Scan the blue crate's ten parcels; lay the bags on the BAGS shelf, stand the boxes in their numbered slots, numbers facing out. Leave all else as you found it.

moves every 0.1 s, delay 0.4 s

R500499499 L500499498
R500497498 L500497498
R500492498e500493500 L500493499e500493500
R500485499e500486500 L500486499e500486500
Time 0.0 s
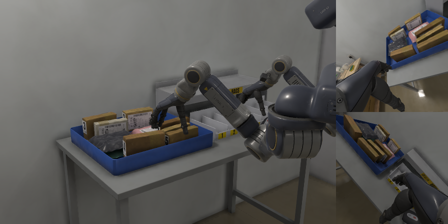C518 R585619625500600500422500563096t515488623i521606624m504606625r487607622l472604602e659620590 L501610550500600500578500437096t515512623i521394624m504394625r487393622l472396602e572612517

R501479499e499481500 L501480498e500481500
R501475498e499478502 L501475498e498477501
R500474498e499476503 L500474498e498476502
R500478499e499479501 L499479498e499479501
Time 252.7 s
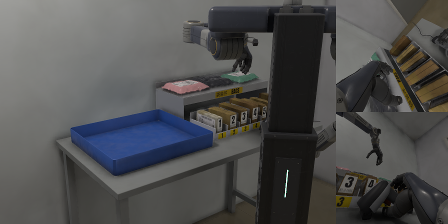C518 R630652681446521582522410538062t515506624i521584625m504584625r487585622l472587609e681614583 L590595722465593505425475439074t515497625i521409626m504409625r487409621l473409608e526539658

R506498488
R507499486
R508499485
R508497484
R508495484
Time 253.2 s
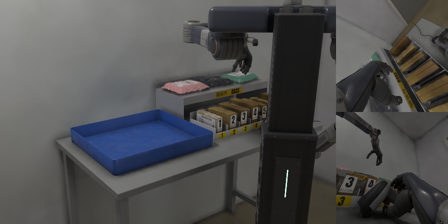C518 R631652679446521582522410538060t515509624i521584625m504584625r487585622l472587609e681614581 L590595722465594505425475439074t515497625i521409626m504409625r487409621l473409608e526539658

R510490481
R512485477e524489485
R513482475e526485484
R513481474e524484482
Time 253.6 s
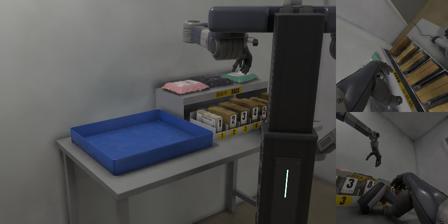C518 R634652673446521582523410538060t515509624i521584625m504584625r487585622l472587609e685614575 L590595722465594505425475439074t515497625i521409626m504409625r487409621l473409608e526539658

R511483478e519487484
R507488485e511492487
R503493492e504496492
R501497497e500499498
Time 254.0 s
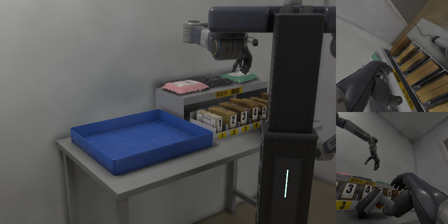C518 R639646664446521582523410538060t515509624i521584625m504584625r487585622l472587609e694609568 L590595722465594505425475439074t515497625i521409626m504409625r487409621l473409608e526539658

Re499501501
hold
hold
hold
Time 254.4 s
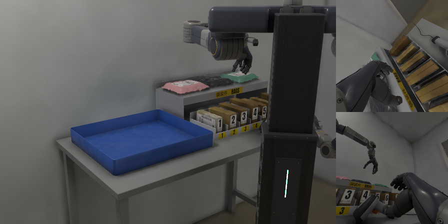C518 R643641657446521582522410538060t515509624i521584625m504584625r487585622l472587609e700605561 L591595722465593505425475439074t515497625i521409626m504409625r487409621l473409608e526540658

hold
hold
hold
hold
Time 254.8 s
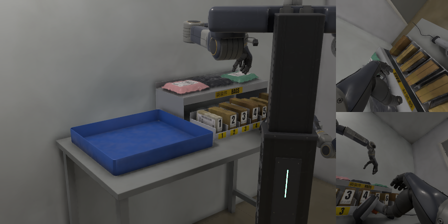C518 R643641657446521582522410538060t515509624i521584625m504584625r487585622l472587609e700605561 L591595722465593505425475439074t515497625i521409626m504409625r487409621l473409608e526540658

hold
hold
hold
hold
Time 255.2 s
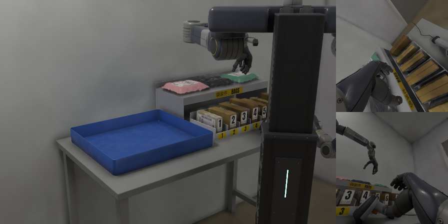C518 R643641657446521582522410538060t515509624i521584625m504584625r487585622l472587609e700605561 L591595722465593505425475439074t515497625i521409626m504409625r487409621l473409608e526539658

done
